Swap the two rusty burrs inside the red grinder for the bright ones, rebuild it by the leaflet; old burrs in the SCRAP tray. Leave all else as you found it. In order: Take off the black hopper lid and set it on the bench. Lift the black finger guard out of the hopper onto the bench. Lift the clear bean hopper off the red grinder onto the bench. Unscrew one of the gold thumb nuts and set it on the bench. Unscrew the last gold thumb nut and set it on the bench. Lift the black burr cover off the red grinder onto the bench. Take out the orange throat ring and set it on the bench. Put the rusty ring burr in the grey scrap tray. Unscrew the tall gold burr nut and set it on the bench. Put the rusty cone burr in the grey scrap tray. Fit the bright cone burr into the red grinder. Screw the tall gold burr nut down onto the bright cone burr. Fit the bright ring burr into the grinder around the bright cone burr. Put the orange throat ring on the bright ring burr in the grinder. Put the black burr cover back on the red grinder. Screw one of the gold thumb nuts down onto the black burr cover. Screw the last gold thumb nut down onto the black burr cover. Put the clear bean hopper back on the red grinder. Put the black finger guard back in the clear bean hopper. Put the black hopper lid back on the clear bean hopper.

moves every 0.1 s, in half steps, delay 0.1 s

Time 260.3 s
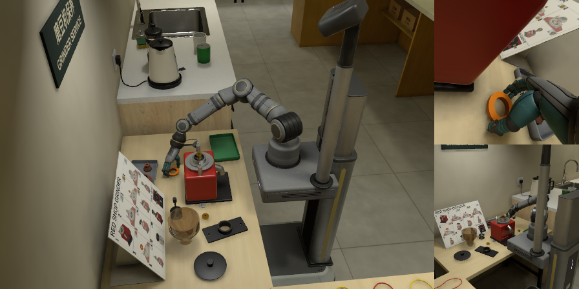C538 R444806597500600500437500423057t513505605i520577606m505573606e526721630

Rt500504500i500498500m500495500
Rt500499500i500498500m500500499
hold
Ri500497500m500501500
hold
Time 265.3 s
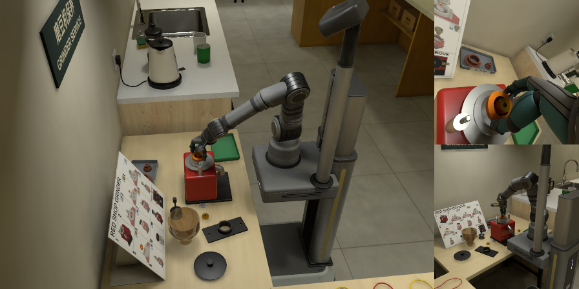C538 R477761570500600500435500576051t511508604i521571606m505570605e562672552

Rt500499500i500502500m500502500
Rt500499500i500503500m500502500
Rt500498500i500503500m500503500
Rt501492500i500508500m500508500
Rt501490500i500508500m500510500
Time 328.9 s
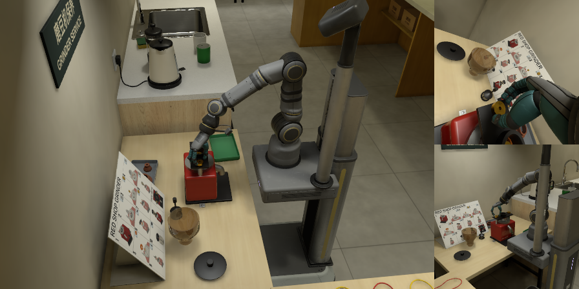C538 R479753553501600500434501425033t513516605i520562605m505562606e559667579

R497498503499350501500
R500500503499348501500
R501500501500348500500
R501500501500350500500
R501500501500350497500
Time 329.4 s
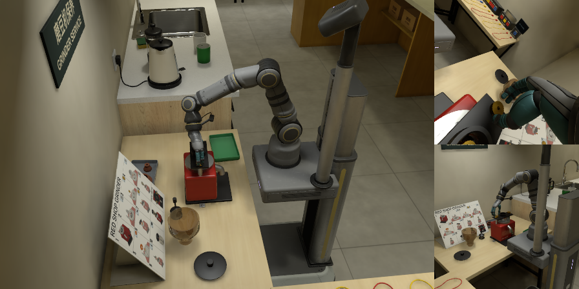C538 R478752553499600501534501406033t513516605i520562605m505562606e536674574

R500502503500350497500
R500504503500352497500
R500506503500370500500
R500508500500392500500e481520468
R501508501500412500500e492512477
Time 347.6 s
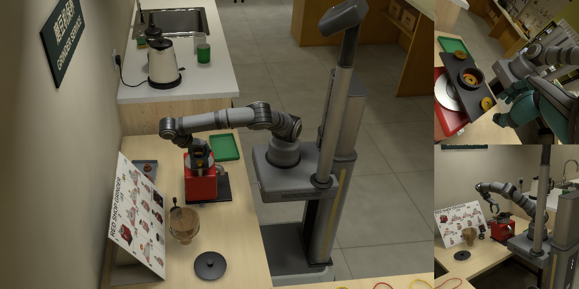C538 R478746546505600504583494555029t513519604i520559606m505560605e534693537

R501518442510382490500t500504500i500497500m500498500e565500458
R501520442513382493500t501511498i499494499m500494499e579498459
R501522439516382496500t500500501i500501499m500499500e587492468
R501524436516382499500t500497501i500503500m500501501e591484481
R503526429514382501500e591476495
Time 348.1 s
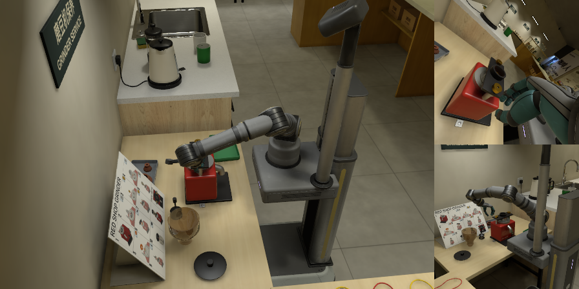C538 R478750534502599516515484598018t513525604i519555605m505556604e549692530

R503530424514382503500e588474503
R505534414514384506500e582476509
R504542398512386508500e571488505
R504548384510394507500e558502498
R503554377507406507500e543518485
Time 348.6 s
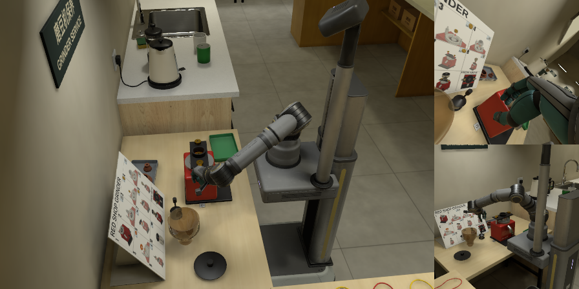C538 R478757517483596521439473574024t513521605i520558605m505558606e565688530

R503558380504422507500e535534473
R501556404501444507500e529542467
R500550432500462506500e521542470
R497532465e512528481
Re505514490
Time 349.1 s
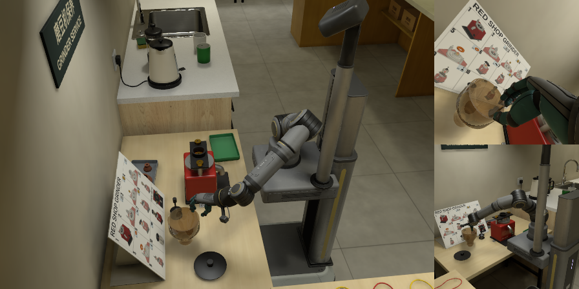C538 R478768496470595513413468538024t513521605i520558605m505558606e570695525

hold
R499500501499500499500
hold
hold
hold
R497514500
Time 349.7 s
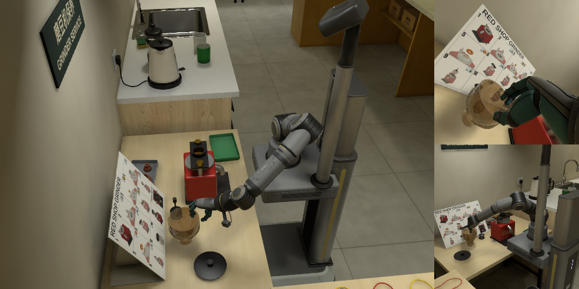C538 R478770494470595512412468536024t513521605i520558605m505558606e570696524

R496530498
R496550496501500501500
R496560496
R497558497
R499548499
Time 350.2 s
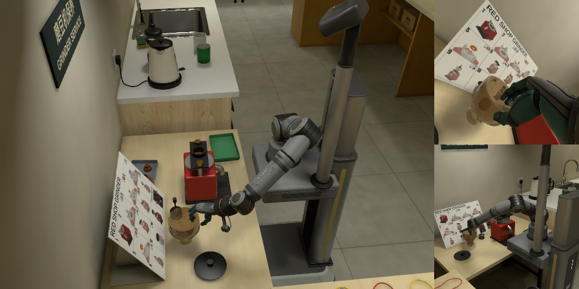C538 R478778494470594513413467536024t513521605i520558605m505558606e570702520

R499528501
hold
hold
hold
hold
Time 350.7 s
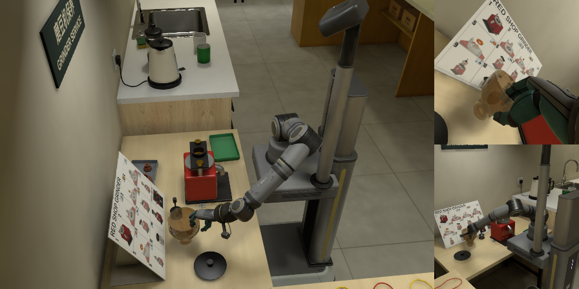C538 R478782493470594513413467536024t513521605i520558605m505558606e570705519

Rt500506500i500495500m500494500
hold
Rt500506500i500495500m500494500
Rt500506500i500495500m500494500
Rt500505500i500495500m500494500
Rt500505500i500495500m500494500
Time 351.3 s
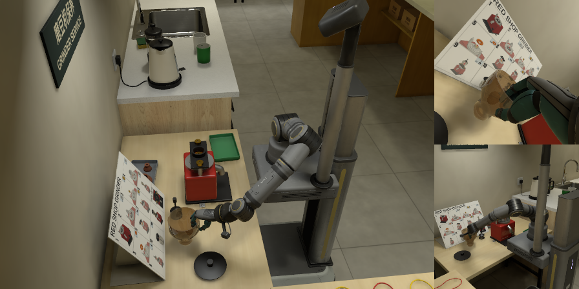C538 R478782493470594513413467536008t513530605i520550606m505549606e570704519

Rt500506500i500494500m500494500
Rt500506500i500494500m500495500
R499496501t500501500i500494500m500499499
R499488501t502520491i498492496m499490494
R499474501t505536478i496484491m498483488
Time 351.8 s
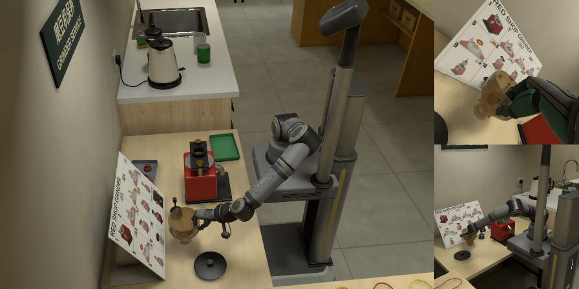C538 R478782493470595513413467536000t513532605i520544606m506545606e570704519

R500454503t508546465i495480487m497477483
R500428503t508543467i495479487m497476483e502456526
R500402506t507541468i496477486e501442537
R498382510500504500500m497475482e500434544
R499374517500508500500e501436548
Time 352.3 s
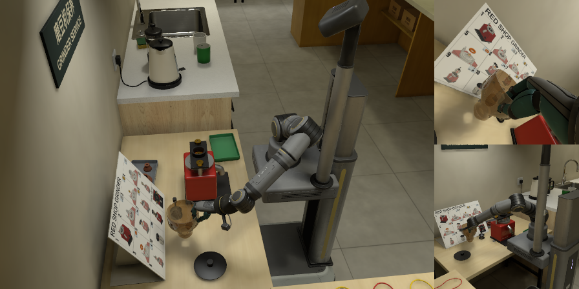C538 R478767494470595513413468536000t513536604i519545605m505545606e570695525

R500372527500512500500e501440548
R500376538500516500500e502446550
R500380552500520500500e501450548
R499386564501526501500e500456547
R500396576501532501500e498462545
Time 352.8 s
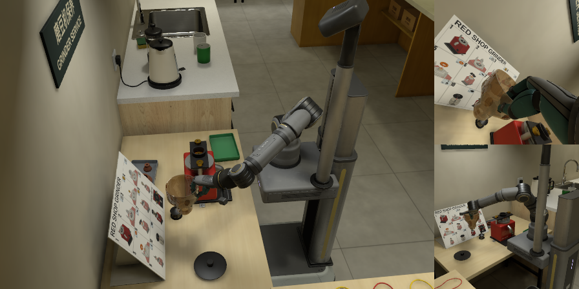C538 R478742502472595515417468546000t513536604i519545605m506545606e570683535

R502406588501536501500e496466542
R502416599500542500500
R503428606500544500500
R503438615500548500500
R504448619503550500500e492482529
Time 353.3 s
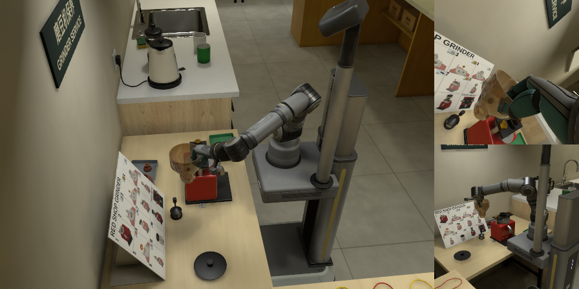C538 R479725522477595522434468568000t513536604i519545605m506545606e570677544

R503456623503552500500e488484528
R502462626501552499500
R501476625500552500500
R501492625500552500500
R502514605501544501500
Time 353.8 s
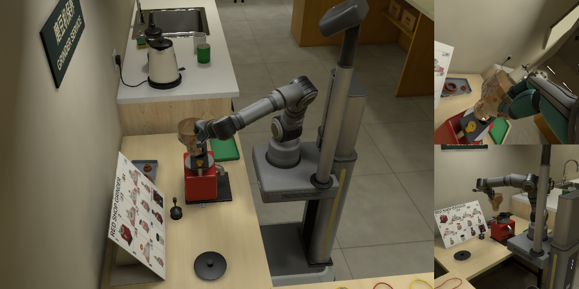C538 R480718547487595529463468587000t513536604i519545605m506545606e567674549

R500534574501530501500e487502495
R501536540503516500500
R501526518501508499500t506540470i495478487
hold
hold
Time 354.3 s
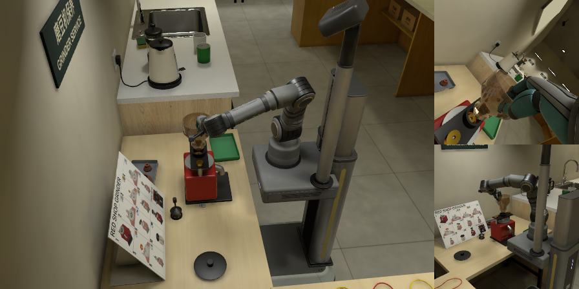C538 R481724557492595532476467591000t513536604i520545605m506545606e566675548

hold
hold
R497516500501500501500
R499532499501500504500
R499544499
R499544499
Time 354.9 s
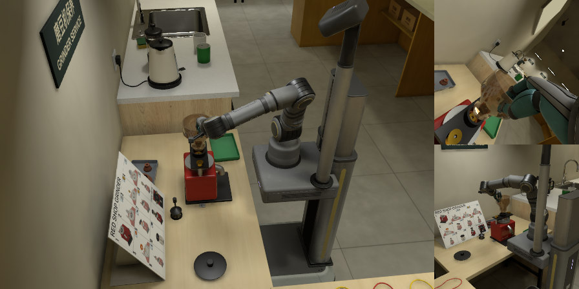C538 R481727556491594532476467591000t513536604i520545605m506545606e566676546

R499530501501500501500
R499516501
hold
hold
hold
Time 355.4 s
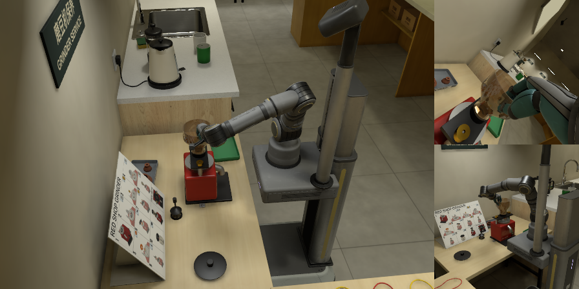C538 R481732556490594533476466591000t513536604i520545605m506545606e566677544

Rt504533479i496483491m497480487
R497498503t501512495i499494497m499493496
Rt500499500i500501500m500501500
Rt500499500
Rt500499500i500502500m500501500
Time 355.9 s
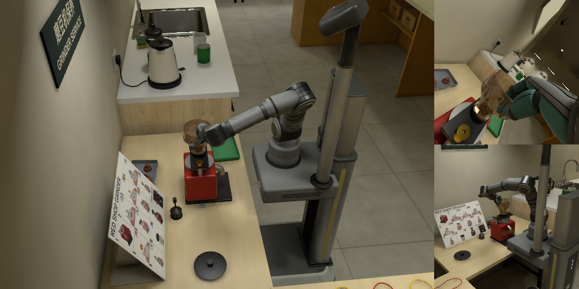C538 R481732556490594533476466591001t514533604i520547605m506547606e566677544

Rt500499500i500502500m500502500
Rt500495500i500505500m500506500
Rt499488500i500511500m499511499
hold
Ri500505500m500505499
